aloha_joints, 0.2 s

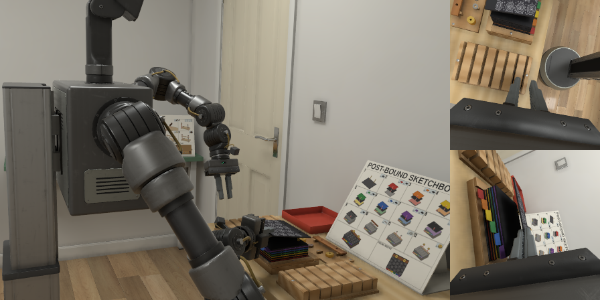R joints 26 32 -81 119 46 -32 -66, 505 -59 94, 87 48 -13, 15 0 99, 2. L joints 107 44 -125 110 -42 15 66, 498 223 127, -1 -42 -91, -100 1 0, 20. Torso joints 737. Base. Camera -143 -1144 544, 41 89 -17, 91 -41 3
[1.873, 0.770, -2.177, 1.920, -0.734, 0.266, 1.155, 0.18, 0.455, 0.555, -1.419, 2.081, 0.802, -0.551, -1.153, 0.02, 0.737, 0.000, 0.000, 0.000]

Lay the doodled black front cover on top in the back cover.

[1.873, 0.769, -2.177, 1.921, -0.734, 0.266, 1.155, 0.18, 0.436, 0.546, -1.421, 2.056, 0.817, -0.517, -1.164, 0.00, 0.737, 0.000, 0.000, 0.000]
